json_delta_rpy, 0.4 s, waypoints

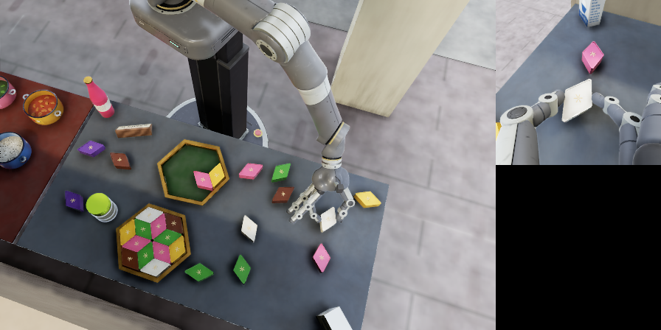R 190 700 855, 55 46 -69, 64 -77 -1, 45, tips 0 -36 176, 30 121 161, 0 33 178, -30 121 161. Camera 628 681 2034, -33 -23 -92, -60 80 2

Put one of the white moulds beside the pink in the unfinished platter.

{"arm": {"position": {"x": 24.6, "y": -50.8, "z": 54.7}, "rotation": {"roll": 0.1, "pitch": 0.2, "yaw": -6.1}, "grip": 0.20, "thumb": {"thumb_x": 0.0, "thumb_y": 2.6, "thumb_z": -0.7}, "index": {"index_x": 0.0, "index_y": -1.1, "index_z": 0.3}, "middle": {"middle_x": 0.0, "middle_y": -3.4, "middle_z": -0.7}, "ring": {"ring_x": 0.0, "ring_y": -1.1, "ring_z": 0.3}}}
